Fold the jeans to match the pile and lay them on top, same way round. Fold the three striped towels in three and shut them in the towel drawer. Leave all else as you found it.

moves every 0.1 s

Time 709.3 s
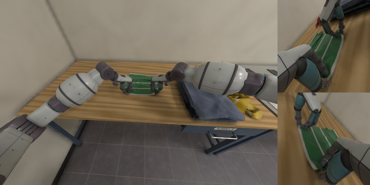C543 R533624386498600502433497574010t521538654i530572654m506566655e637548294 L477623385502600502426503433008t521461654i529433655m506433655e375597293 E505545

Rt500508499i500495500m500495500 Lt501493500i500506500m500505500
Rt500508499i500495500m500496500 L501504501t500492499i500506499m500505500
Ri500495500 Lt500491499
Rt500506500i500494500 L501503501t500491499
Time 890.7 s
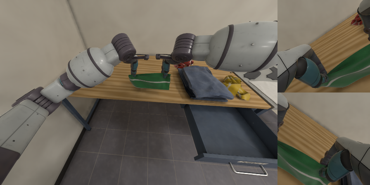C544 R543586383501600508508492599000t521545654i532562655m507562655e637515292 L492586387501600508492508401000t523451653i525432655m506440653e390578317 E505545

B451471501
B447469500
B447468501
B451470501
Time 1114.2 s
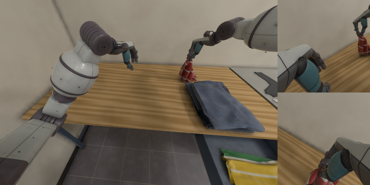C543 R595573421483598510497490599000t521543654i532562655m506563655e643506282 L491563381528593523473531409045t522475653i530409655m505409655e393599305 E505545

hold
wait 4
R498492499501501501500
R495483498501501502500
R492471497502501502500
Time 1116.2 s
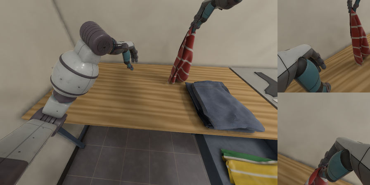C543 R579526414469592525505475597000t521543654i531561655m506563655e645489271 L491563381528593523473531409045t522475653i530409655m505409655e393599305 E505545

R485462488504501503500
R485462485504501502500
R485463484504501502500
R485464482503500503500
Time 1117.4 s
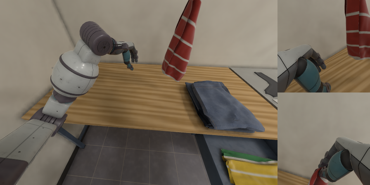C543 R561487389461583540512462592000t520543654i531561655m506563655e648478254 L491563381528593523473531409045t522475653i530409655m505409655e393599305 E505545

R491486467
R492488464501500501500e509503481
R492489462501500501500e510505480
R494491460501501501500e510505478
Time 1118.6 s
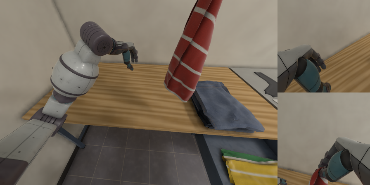C543 R555479349460580545515458589000t520543654i532561655m506563655e658484231 L491563381528593523473531409045t522475653i530409655m505409655e393599305 E505545

hold
hold
B497500500
B487500500
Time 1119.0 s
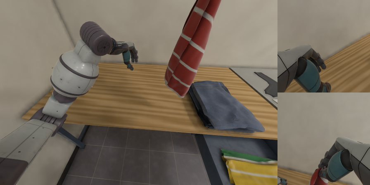C543 R555479349460580544515458590000t520543654i532561655m506563655e658484231 L491564381528593523473531409045t522475653i530409655m505409655e393599305 E505545

B473500500
B459500499
B447500499
B441500499
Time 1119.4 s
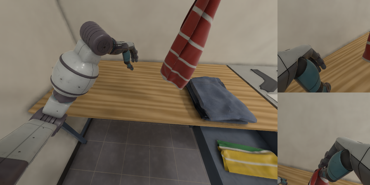C543 R555479349459580544515458590000t520543654i532561655m506563655e658484231 L491564380528593523473530409045t522475653i530409655m505409655e393599305 E505545

B440500500
B443500500
B451499500
B462499499
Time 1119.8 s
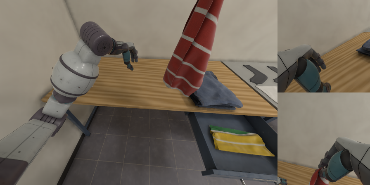C543 R555478349460580544515458589000t520543654i532561655m506563655e658484229 L491563381528593523473531409045t522475653i530409655m505409655e393599303 E505545

B476500499
hold
R500503507
hold
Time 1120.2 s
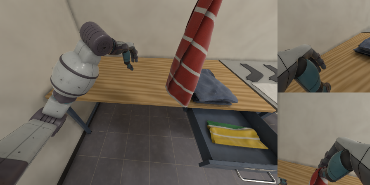C543 R555478349460580545515458589000t520543654i532561655m506563655e658484232 L491563381528593524473531409045t522475653i530409655m505409655e393599306 E505545

hold
hold
hold
hold
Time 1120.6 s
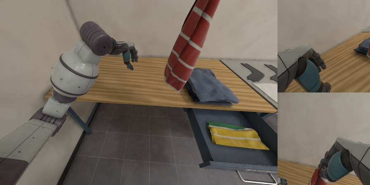C543 R555478349460580544515458590000t520543654i532561655m506563655e658484231 L491563381528593523473531409045t522475653i530409655m505409655e393599305 E505545

hold
hold
hold
hold
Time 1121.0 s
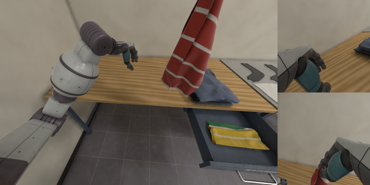C543 R555479349460580544515458590000t520543654i532561655m506563655e658484231 L491564381528593523473531409045t522475653i530409655m505409655e393599305 E505545

hold
hold
hold
hold
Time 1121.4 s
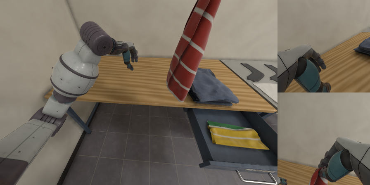C543 R555479349460580544515458590000t520543654i532561655m506563655e658484231 L491563381528593523473531409045t522475653i530409655m505409655e393599305 E505545

hold
hold
hold
hold
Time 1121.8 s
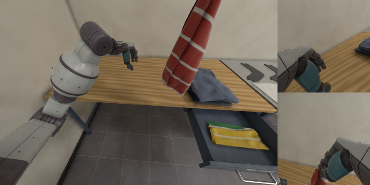C543 R555479349460580544515458590000t520543654i532561655m506563655e658484231 L491563381528593523473531409045t522475653i530409655m505409655e393599305 E505545

hold
hold
hold
hold
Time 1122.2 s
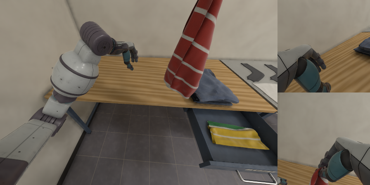C543 R555479349460580544515458590000t520543654i532561655m506563655e658484231 L491563381528593523473531409045t522475653i530409655m505409655e393599305 E505545

hold
hold
hold
hold
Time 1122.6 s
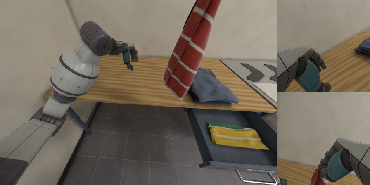C543 R555479349460580544515458590000t520543654i532561655m506563655e658484231 L491563381528593523473531409045t522475653i530409655m505409655e393599305 E505545

hold
hold
hold
hold
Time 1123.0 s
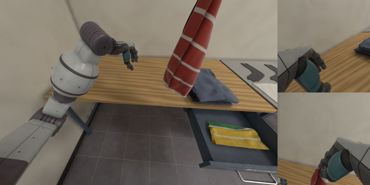C543 R555479349460580544515458590000t520543654i532561655m506563655e658484231 L491563381528593523473531409045t522475653i530409655m505409655e393599305 E505545

hold
hold
hold
hold
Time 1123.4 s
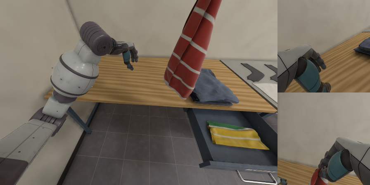C543 R555479349460580544515458590000t520543654i532561655m506563655e658484231 L491563381528593523473531409045t522475653i530409655m505409655e393599305 E505545

hold
hold
hold
hold
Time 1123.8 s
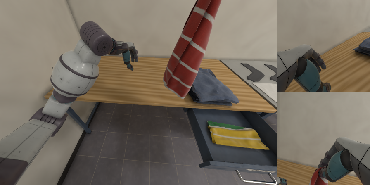C543 R555479349460580544515458590000t520543654i532561655m506563655e658484231 L491563381528593523473531409045t522475653i530409655m505409655e393599305 E505545

hold
hold
hold
hold
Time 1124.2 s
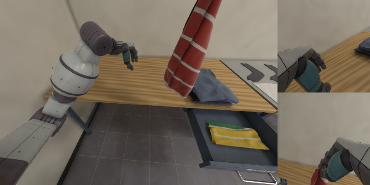C543 R555479349460580544515458590000t520543654i532561655m506563655e658484231 L491563381528593523473531409045t522475653i530409655m505409655e393599305 E505545

hold
hold
hold
hold
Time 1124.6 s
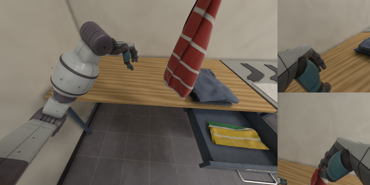C543 R555479349460580544515458590000t520543654i532561655m506563655e658484231 L491563381528593523473531409045t522475653i530409655m505409655e393599305 E505545

hold
hold
hold
hold
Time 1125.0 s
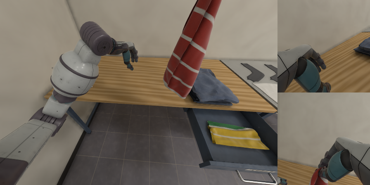C543 R555479349460580544515458590000t520543654i532561655m506563655e658484231 L491563381528593523473531409045t522475653i530409655m505409655e393599305 E505545

hold
hold
hold
hold
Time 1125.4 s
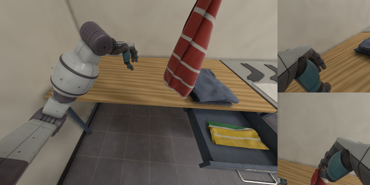C543 R555479349460580544515458590000t520543654i532561655m506563655e658484231 L491563381528593523473531409045t522475653i530409655m505409655e393599305 E505545

hold
hold
hold
hold
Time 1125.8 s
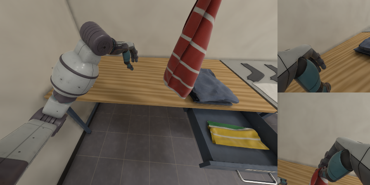C543 R555479349460580544515458590000t520543654i532561655m506563655e658484231 L491563381528593523473531409045t522475653i530409655m505409655e393599305 E505545

hold
hold
hold
hold
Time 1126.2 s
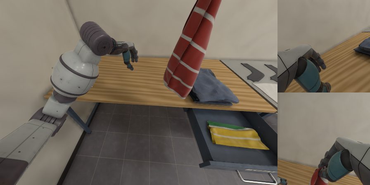C543 R555479349460580544515458590000t520543654i532561655m506563655e658484231 L491563381528593523473531409045t522475653i530409655m505409655e393599305 E505545

hold
hold
hold
hold
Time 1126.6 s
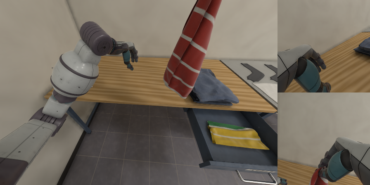C543 R555479349460580544515458590000t520543654i532561655m506563655e658484231 L491563381528593523473531409045t522475653i530409655m505409655e393599305 E505545

hold
Lt500501500i500501500m500501500
R500500500500501500500 L501501499500504501500t500497500i500504500m500505500
R500500501500502500500 L502502498501508502500t500496500i500505500
R499499502500503500500 L502502497501512503500
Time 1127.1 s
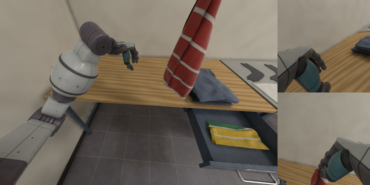C543 R555479349460580545517458589000t520543654i532561655m506563655e658483231 L492564380528594522465531411039t522472653i530413655m506413655e392599305 E505545

R499499502500505500500 L503503496501516504500t500499500
R499499502500505500500 L503504496501518505500t500494499i500505499m500503499
R499500503500505500500 L504504496501518505500t500499500i500501500m500501500
R500500503500505500500 L504504496501518505500t500498500i500502500m500501500
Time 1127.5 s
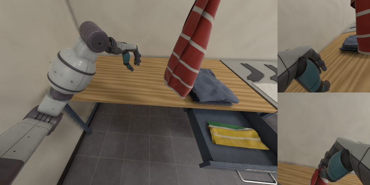C543 R554478350463580548523458588000t520543654i532561655m506563656e656480232 L493566378525595517442529424033t522469653i530416654m506415654e389596305 E505545

R500500503500505500500 L505504496500519505500t499501501i500498500m500499500
R499499502500505499500 L505503496500519504500i500498500
R499499502500505499500 L505503496501518504500
R499499502500505500500 L504504496501518505500
